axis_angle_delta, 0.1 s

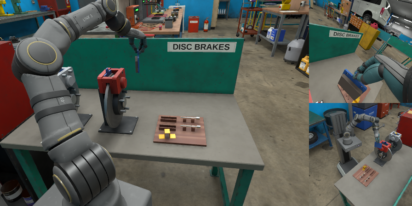R 574 122 1136, 30 16 -94, 61 -79 6, 0, tips 17 33 104, 18 45 106, 5 43 104. Base. Camera -144 -254 1350, 79 34 -50, 38 -92 -3

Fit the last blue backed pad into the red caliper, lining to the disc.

position: -2.1 4.5 1.5; rotation: -0.04 -0.03 -1.00 12.8; thumb: 0.5 3.4 -2.1; index: -0.3 -2.5 -1.4; middle: -0.1 -0.9 -0.5
base: 0.0 0.0 0.0
